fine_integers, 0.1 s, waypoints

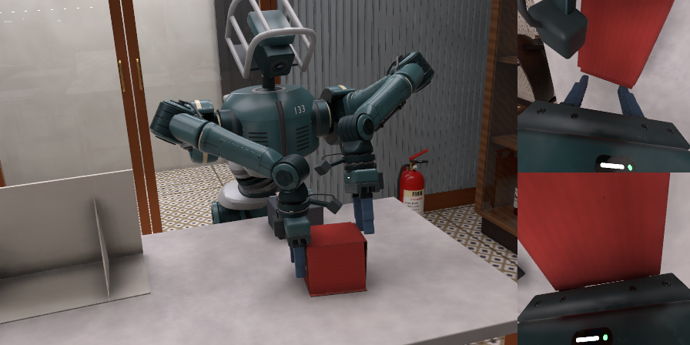R 537 -93 37, 0 4 -100, 99 -16 -1, 54. L 558 51 108, 33 -5 -94, -93 17 -34, 54. Base. Camera 1455 -385 571, -92 22 -32, 25 97 -6
53679,-9269,3686,-23686,-20161,-341,5401,55762,5112,10761,-18549,22195,-3759,5446,0,0,0

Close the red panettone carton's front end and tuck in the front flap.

53701,-9214,3698,-23724,-20143,-316,5394,55660,4534,10711,-18950,22321,-4286,5446,29,3,2
